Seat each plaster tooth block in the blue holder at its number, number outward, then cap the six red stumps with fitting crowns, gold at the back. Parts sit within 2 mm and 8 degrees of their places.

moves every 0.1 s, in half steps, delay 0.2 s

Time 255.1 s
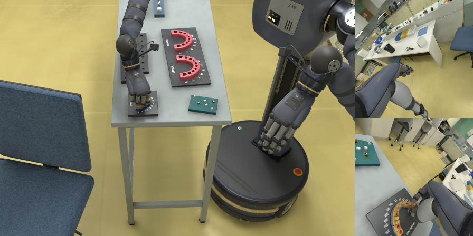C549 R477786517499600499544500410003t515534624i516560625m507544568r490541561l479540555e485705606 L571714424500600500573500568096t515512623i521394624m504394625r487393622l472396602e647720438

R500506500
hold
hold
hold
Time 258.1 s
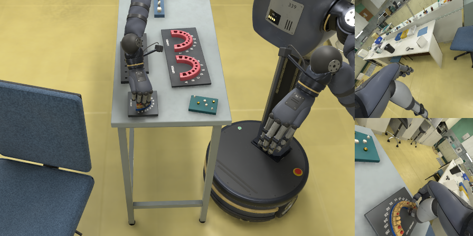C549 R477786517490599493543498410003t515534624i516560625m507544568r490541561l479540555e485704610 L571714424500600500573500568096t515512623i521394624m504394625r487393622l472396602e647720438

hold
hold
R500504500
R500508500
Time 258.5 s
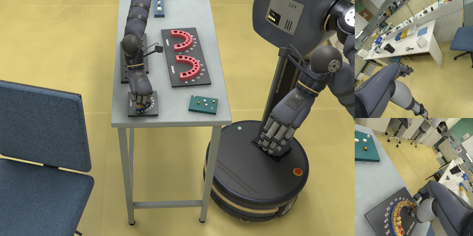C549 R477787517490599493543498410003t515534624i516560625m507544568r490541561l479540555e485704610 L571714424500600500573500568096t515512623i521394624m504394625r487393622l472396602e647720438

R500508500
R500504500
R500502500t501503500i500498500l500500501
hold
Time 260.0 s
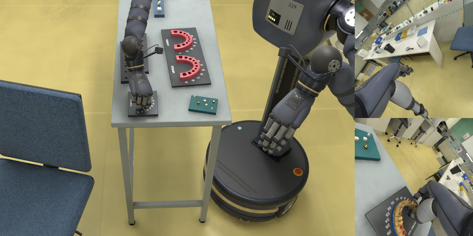C549 R477788517490599493543498410009t515530625i515564626m507544569r490541561l479540556e485705609 L571714424500600500573500568096t515512623i521394624m504394625r487393622l472396602e647720438

Rm499500502r500500502
Rm499500502r500500502
Rm500500502
Rm500500502r500499501l501500501
Rm500500502r500499501
R500492500
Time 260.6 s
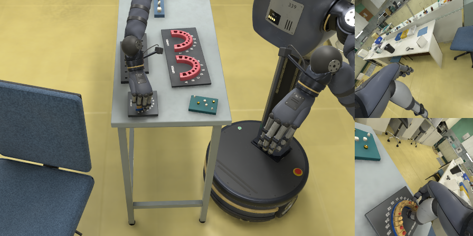C549 R477788517490599493543498410012t515528624i515566626m506544573r490541565l479539559e485705609 L571714424500600500573500568096t515512623i521394624m504394625r487393622l472396602e647720438

R500482500e499484504
R500470500e499478506
R502462500e500478512
R502456500e500474512
R500456500500500500500
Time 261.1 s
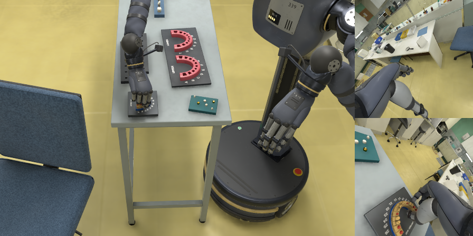C549 R477785517490599493543498410012t515528624i515566626m506544574r490540566l479539560e485702610 L571714424500600500573500568096t515512623i521394624m504394625r487393622l472396602e647720438

R500470500
hold
hold
hold
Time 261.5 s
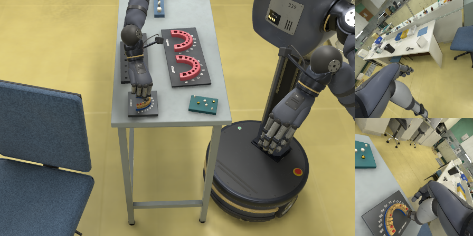C549 R477777517490599493543498410012t515528624i515566626m506544574r490540566l479539560e485698612 L571714424500600500573500568096t515512623i521394624m504394625r487393622l472396602e647720438

R500500500t500499500i500501500
Rt499491502i499511502
Rt499477502i499524501
Rt500469500i499531499
Rt501470496i501528496
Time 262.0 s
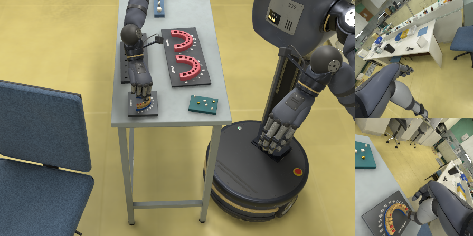C549 R477776517490599493543498410021t515523626i514573627m506544574r490540566l479539560e485698612 L571714424500600500573500568096t515512623i521394624m504394625r487393622l472396602e647720438

Rt501481496
hold
hold
hold
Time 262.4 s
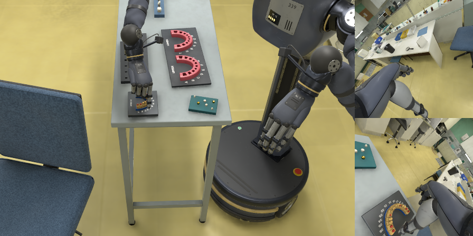C549 R477776517490599493543498410068t515490623i515603625m506544574r490540566l479539560e485698612 L571714424500600500573500568096t515512623i521394624m504394625r487393622l472396602e647720438

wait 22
R500484500504514501500t500511501i500495501
R502468498508530501500t500516501i500488501
R509450497512534502500t500516496i500488500
R519440497516534500500t500513489
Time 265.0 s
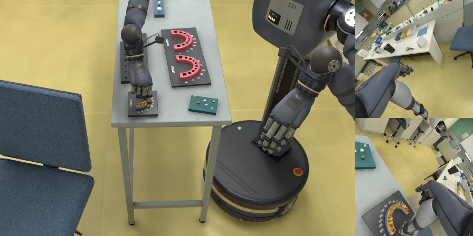C549 R477775517489599495540499408067t515491623i515602625m506544574r490540566l479539560e485697612 L571714424500600500573500568096t515512623i521394624m504394625r487393622l472396602e647720438

R533432495520536501500t501512484i500491488e504444488
R551430496522536499500t501511487i501488482e505444479
R578438496523536497500t501513492i501490484
R602450495523536497500t500510497i501491492
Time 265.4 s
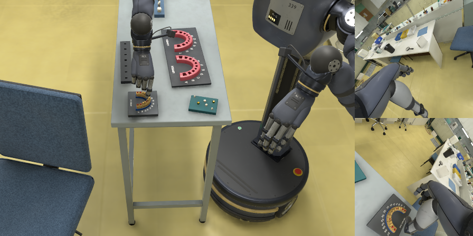C549 R482761517489599511512512401035t516513611i515584619m506544574r490540566l479539560e486681609 L571714424500600500573500568096t515512623i521394624m504394625r487393622l472396602e647720438

R616468498519536497500t501511499i501490499
R622484497513534496500i502488500
R624504499505534495500t500497500i500499500e513470431
R621522502501536496500t500502498i501495497m500500498r500500498l500500498
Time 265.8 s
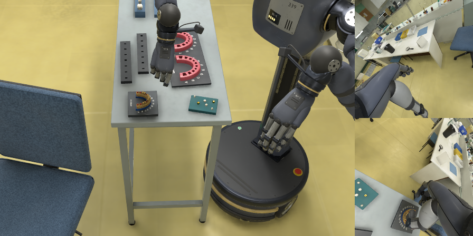C549 R501752517495597526489525404018t517525606i517572607m506544574r490540566l479539560e487672601 L571714424500600500573500568096t515512623i521394624m504394625r487393622l472396602e647720438

R607542504494536497500t500498500i500497500m500500501r500500501l499500500
R591560502488534500500t500502500m500500501r500500501l500500501
R570572503481534503500t500501501i500501501m500500501l500500501
R550576504479534505500t501508498i501494497m500500498r500500498l501500499
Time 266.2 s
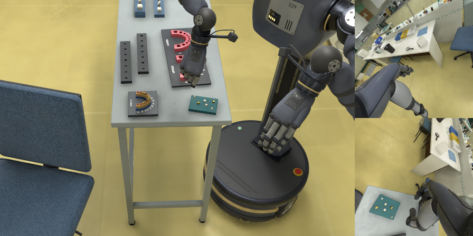C549 R527756517503596526466526410012t517528605i518565606m506544573r490540565l479539559e489669586 L571714424500600500573500568096t515512623i521394624m504394625r487393622l472396602e647720438

R532574503479534507500t500502500i500499500m500500499r499500500l501500500
R522570503480534509500t500503499i500496499r500500499l500500499e509582441
R514562502482534509500t501506498i501493498m500500497r500501498l500500498
R508552501487534508500t500499501i500502501m500500501r500500501l500500501
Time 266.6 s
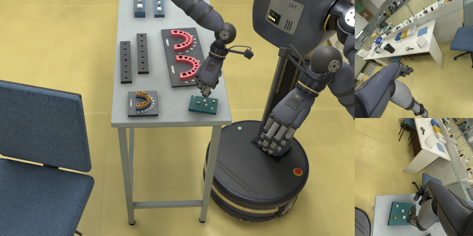C549 R539772517504599512444512418006t518532605i518562606m506543573r490540565l479539559e490685571 L571714424500600500573500568096t515512623i521394624m504394625r487393622l472396602e647720438

R504542503491528505500i499504502l500500501
R502532502495522503500
R500518502498512502500
R500506500t500499500
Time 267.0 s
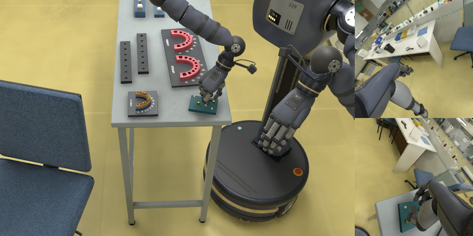C549 R541784517501600501425501433006t518532606i518562607m506543573r490540566l479539559e493700562 L571714424500600500573500568096t515512623i521394624m504394625r487393622l472396602e647720438

hold
hold
R500512500500520500500e510518485
R500522500500536500500e518534476
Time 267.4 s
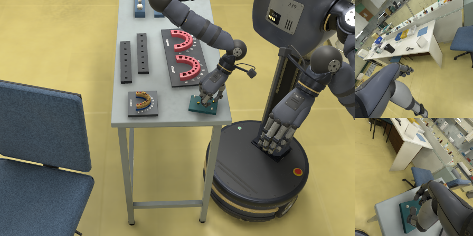C549 R541786517500600500422500437008t517530606i518564608m506543574r490540566l478539560e494704561 L571714424500600500573500568096t515512623i521394624m504394625r487393622l472396602e647720438

R502526500500526500500
R502524500500510500500
R500522502
R500518502
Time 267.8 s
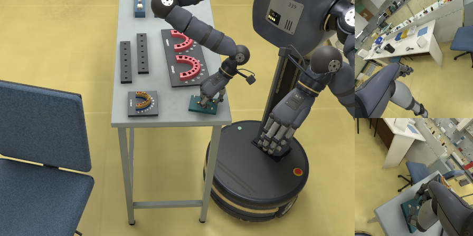C549 R541790517500600500413500451009t517530606i518564608m506543574r490540566l478539560e496709558 L571714424500600500573500568096t515512623i521394624m504394625r487393622l472396602e647720438

R500514500
R500510498
R500506500
hold
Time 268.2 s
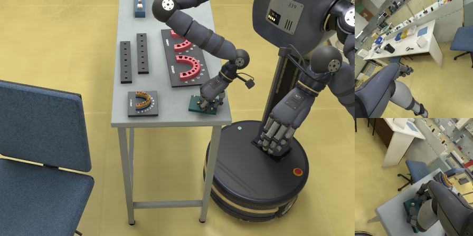C549 R541794518500600500412500452009t517530606i518564608m506543574r490540566l478539560e497712558 L571714424500600500573500568096t515512623i521394624m504394625r487393622l472396602e647720438

hold
R502500500t500505500i500496500
hold
Ri500496500
R500500502i500496500
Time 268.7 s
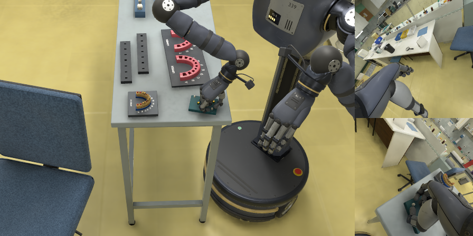C549 R541795517500600500412500452006t517532606i518562607m506543574r490540566l478539560e497712558 L571714424500600500573500568096t515512623i521394624m504394625r487393622l472396602e647720438

Rt500501500i500496500
Rt500501500i501495500
Rt500502500i500495500
Rt500502500i500495500
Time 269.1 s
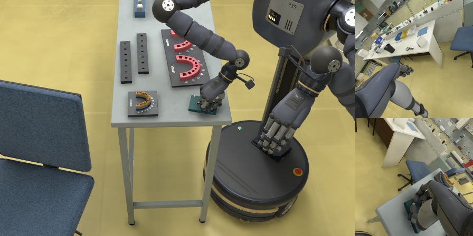C549 R541795517500600500412500452001t517535606i518559608m506543574r490540566l478539560e497712558 L571714424500600500573500568096t515512623i521394624m504394625r487393622l472396602e647720438

Rt500503500i500495500
Rt500500499i500499499r500500499
Ri500499498m500500497r500500497l501500498
R502500500
Rt500502500i500498500m500500497r500500497l501500497
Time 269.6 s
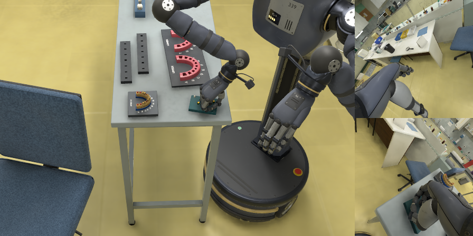C549 R541795517500600500412500452000t517537607i519555608m506543574r490540566l478539560e497712558 L571714424500600500573500568096t515512623i521394624m504394625r487393622l472396602e647720438

R500494500m500500498r500501498l500501498
R500490500
R500484500
R498474500500498500500
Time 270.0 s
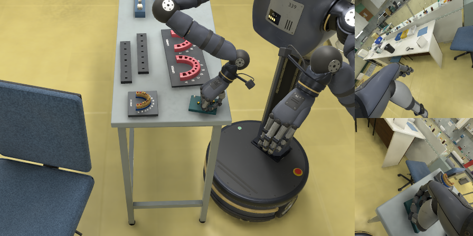C549 R541794517500600500412500452000t517536606i519554608m506543570r490540562l479539556e497712558 L571714424500600500573500568096t515512623i521394624m504394625r487393622l472396602e647720438

R496460501500494500500m500500501r500500501e489464506
R490448502500490500500l500499501e483452516
R473438504500488500500t501501499e477438533
R454436509500488500500e467430558
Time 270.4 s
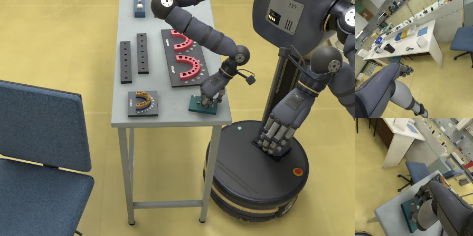C549 R541789518500600500413500450000t517537607i519554608m506543570r490541562l479540556e495708559 L571714424500600500573500568096t515512623i521394624m504394625r487393622l472396602e647720438

R427444515500488500500e462430591
R402454519500488500500e466434616
R385472523500490498500
R381486522500488498500e482488645
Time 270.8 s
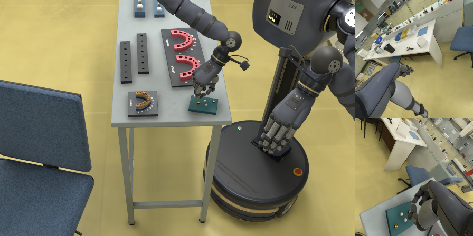C549 R531776519500600500418500443000t518536606i519554608m507543571r490541563l478539557e489694571 L571714424500600500573500568096t515512623i521394624m504394625r487393622l472396602e647720438

R383494522500488500500e493516639
R387498521500488502500e502518620
R396504520500488502500
R408508516500488500500e510512568
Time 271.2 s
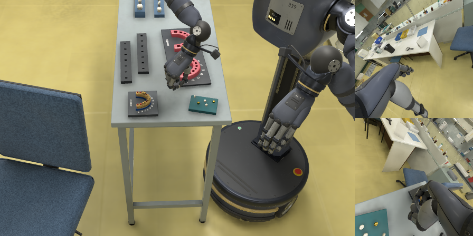C549 R506772524501600500423501436000t518536606i519554608m507543571r490541563l478539557e484689601 L571714424500600500573500568096t515512623i521394624m504394625r487393622l472396602e647720438

R423518514500488500500e509518548
R435528512500490500500e506516529
R454538509500490500500
R473542506500488500500
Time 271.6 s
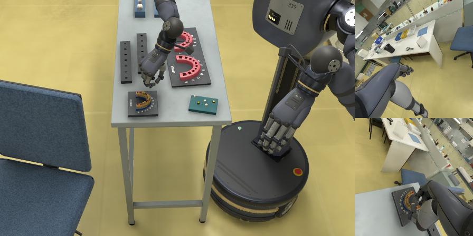C549 R486774527500600500429501429000t518536606i519554608m507543571r490541563l478539557e486692617 L571714424500600500573500568096t515512623i521394624m504394625r487393622l472396602e647720438

R490538502
R498530500498496502500
R500518500
hold
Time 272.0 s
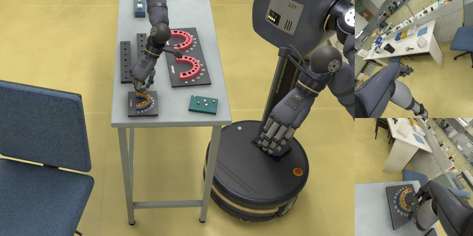C549 R478782529501600501435501424000t518536606i519554608m507543571r490541563l478539557e486695618 L571714424500600500573500568096t515512623i521394624m504394625r487393622l472396602e647720438

R500500500500500500500
hold
hold
R500504500
R500508500
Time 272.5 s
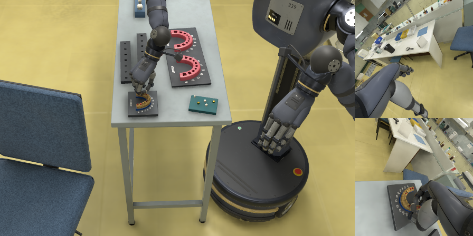C549 R479784529500600500436500424000t518536606i519554608m507543571r490541563l478539557e486697618 L571714424500600500573500568096t515512623i521394624m504394625r487393622l472396602e647720438

R500510500
R500510500
hold
hold
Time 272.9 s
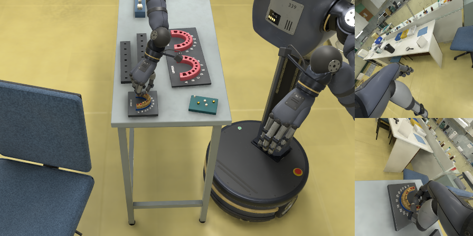C549 R478786529500600500436500424000t518536606i519554608m507543571r490541563l478539557e486697617 L571714424500600500573500568096t515512623i521394624m504394625r487393622l472396602e647720438

hold
R500504500
R500506502
R500508502
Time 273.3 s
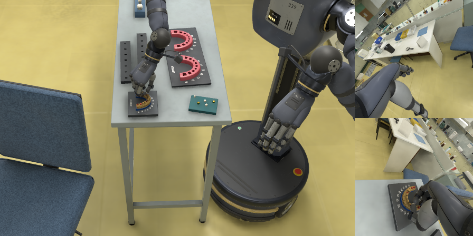C549 R478787529500600500436500424000t518536606i519554608m507543571r490541563l478539557e486698617 L571714424500600500573500568096t515512623i521394624m504394625r487393622l472396602e647720438

R500506500
R502504500
hold
R500500500
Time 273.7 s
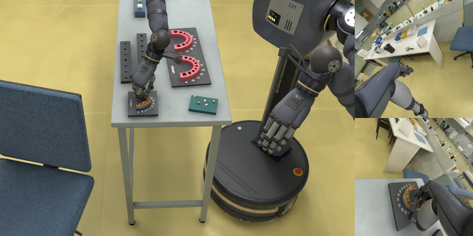C549 R478788529500600500436500424000t518536606i519554608m507543571r490541563l478539557e486699617 L571714424500600500573500568096t515512623i521394624m504394625r487393622l472396602e647720438

hold
hold
Rt500501500i500499500
Rt500499500i500501500
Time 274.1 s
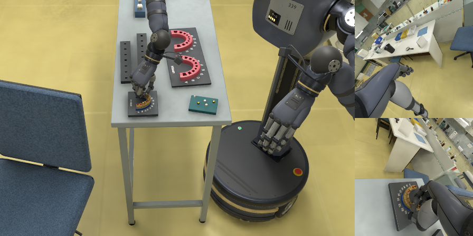C549 R479788529500600500436500424000t518536606i519554608m507543571r490541563l478539557e486699617 L571714424500600500573500568096t515512623i521394624m504394625r487393622l472396602e647720438

Rt500497500i500502500
Rt500496501i499504500
Rt500495500i499505500
Rt500498500i499506500m500500502r500500501l500500501
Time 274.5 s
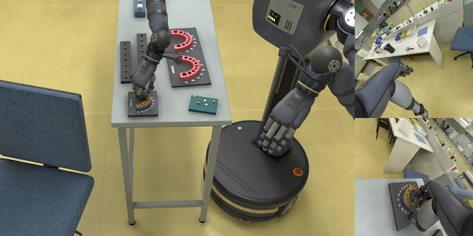C549 R479788529500600500436500424000t518535606i519556608m507544571r490541563l478539557e486699617 L571714424500600500573500568096t515512623i521394624m504394625r487393622l472396602e647720438

Rr500500502l500500502
Rm500500502
Rm500500502r500500502
Rl501500501
hold
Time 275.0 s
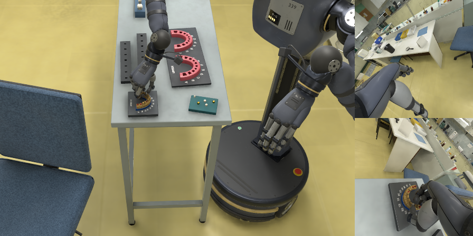C549 R479788529500600500436500424006t518532607i518562608m507543573r490541565l478539559e486699617 L571714424500600500573500568096t515512623i521394624m504394625r487393622l472396602e647720438

hold
R500486500t500498500i500501500
R502470500
R504456501500508500500
R512448502500518500500e503478505
R534446503500526500500e500480500
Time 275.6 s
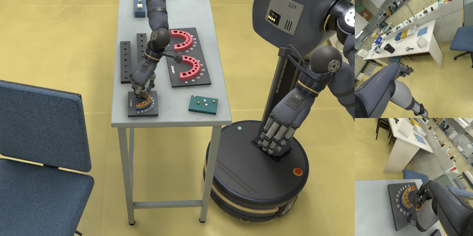C549 R479785529500600500435500424008t518531607i518563608m507543574r490541566l479539560e486697618 L571714424500600500573500568096t515512623i521394624m504394625r487393622l472396602e647720438

R558450505500528500500e498484488
R584466507502530500500
R600480509502530500500
R606496510502530500500
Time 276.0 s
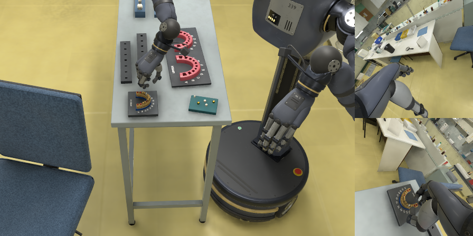C549 R488773530500600499422500438008t518530607i518563608m507543574r490541566l479539560e486693616 L571714424500600500573500568096t515512623i521394624m504394625r487393622l472396602e648720438

R602502508500530500500e491524414
R594512508500530500500e495530404
R584520509500530500500e501536401
R570530507502530498500e508548410
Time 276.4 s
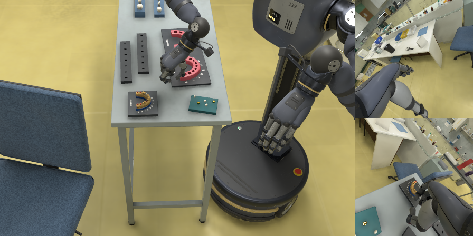C549 R507772532500600500411500455008t518530607i518563608m507543574r490541566l479539560e484697605 L571714424500600500573500568096t515512623i521394624m504394625r487393622l472396602e648720438

R556538505502530498500e514558423
R538544502500530500500e517558440
R522544501500528500500e517550458
R510538502500524500500
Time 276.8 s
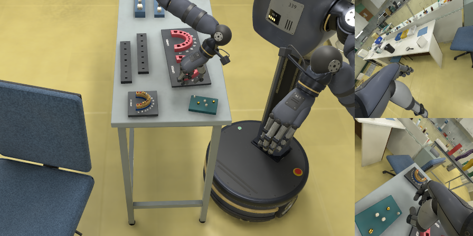C549 R522778533500600500403500476008t518530607i518563608m507543574r490541566l479539560e486707586 L571714424500600500573500568096t515512623i521394624m504394625r487393622l472396602e647720438

R506530503500520500500
R502516500
R500506500
hold
